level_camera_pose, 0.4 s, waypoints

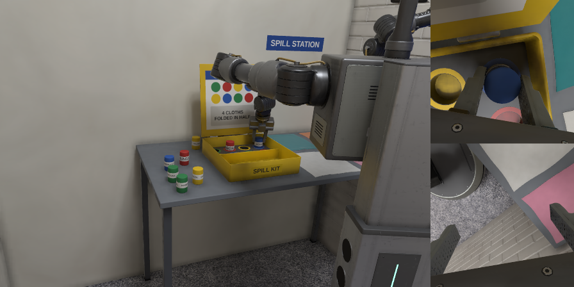R 608 238 1242, 0 100 0, 11 0 99, 110. L 232 479 1459, 1 94 34, 100 0 -3, 39. Base. Camera 1340, 1 33 94, 100 -4 0
R652560560500600500511500599110 L558620615501594534600500497039 B500500500

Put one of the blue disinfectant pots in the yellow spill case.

R652560560501600500511500599110 L558621614501594534600500497036
